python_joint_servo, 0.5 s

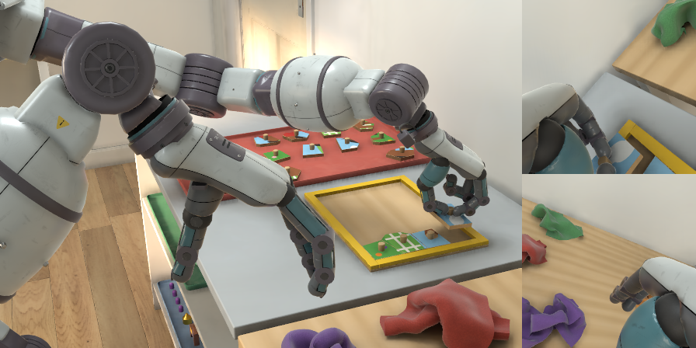R joints 63 54 -8 118 53 -98 27, 682 -398 263, 0 0 -100, 100 0 0, 119, tips 21 -14 152, 30 130 154, 6 130 155. L joints 90 23 -54 67 32 -75 39, 966 160 44, -8 6 -100, -99 -10 7, 0, tips 24 -44 132, 27 -71 134, 9 -55 79. Torso joints 410. Base. Camera 787 -1025 654, -13 90 -41, 99 12 -4
right.servo_j([1.097, 0.937, -0.133, 2.068, 0.921, -1.708, 0.475])
right.gripper.move(0.119)
right.move_thumb(0.021, -0.014, 0.152)
right.move_index(0.030, 0.130, 0.154)
right.move_middle(0.006, 0.130, 0.155)
left.servo_j([1.565, 0.400, -0.939, 1.175, 0.566, -1.309, 0.674])
left.gripper.move(0.000)
left.move_thumb(0.024, -0.044, 0.132)
left.move_index(0.027, -0.071, 0.134)
left.move_middle(0.009, -0.055, 0.079)
torso.move(0.410)
base.move(0.000, 0.000, 0.000)

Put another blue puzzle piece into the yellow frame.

right.servo_j([1.095, 0.937, -0.131, 2.068, 0.922, -1.707, 0.474])
left.servo_j([1.557, 0.384, -0.941, 1.145, 0.559, -1.275, 0.665])
left.move_thumb(0.025, -0.052, 0.129)
left.move_index(0.029, -0.064, 0.131)
